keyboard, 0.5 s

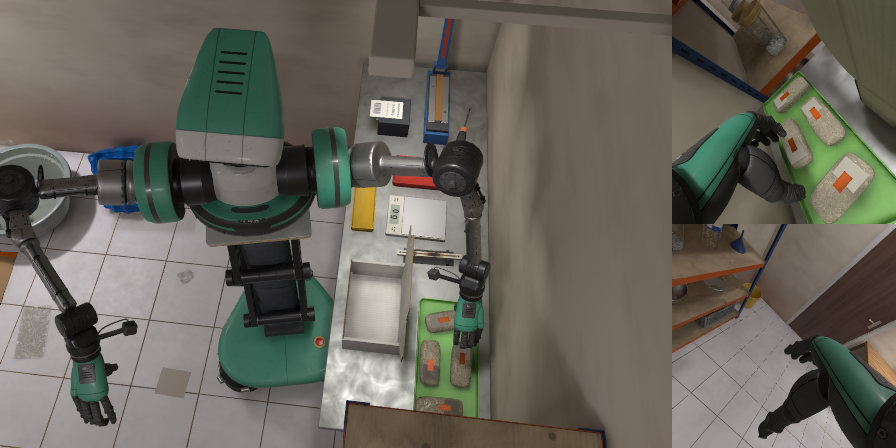R -505 1322 302, 0 100 0, 10 0 -99, 96, tips 15 -12 123, 21 106 124, 4 106 125, -13 107 122, -28 104 102. L 337 1551 535, 9 99 8, 14 -9 99, 74, tips 15 -2 125, 21 -91 126, 4 -91 125, -12 -92 122, -28 -93 108. Base. Camera 1687, 0 87 49, 100 0 0

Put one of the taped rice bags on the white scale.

L> a4 f6 w48 k5 q18 j8
